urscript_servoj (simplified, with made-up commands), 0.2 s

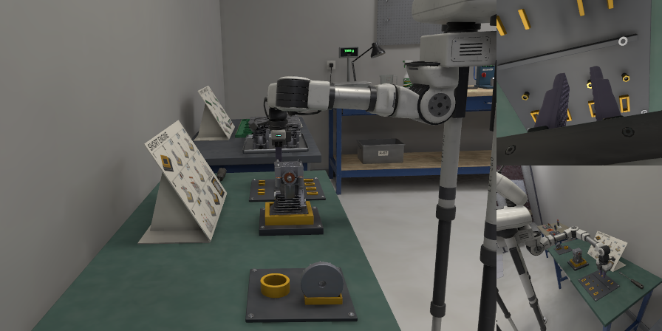R joints -9 97 97 100 85 83 90, 636 -332 914, 0 1 -100, 0 -100 -1, 24. Torso joints 664. Base. Camera 666 1247 1290, 5 -97 -23, -100 -4 -4
servoj([-0.1603, 1.6884, 1.6882, 1.7419, 1.4781, 1.4459, 1.5749])
rq_move(198)
set_torso([0.664])
set_base([0.000, 0.000, 0.0000])

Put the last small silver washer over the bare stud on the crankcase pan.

servoj([-0.0316, 1.6454, 1.7220, 1.5990, 1.5083, 1.4223, 1.5863])
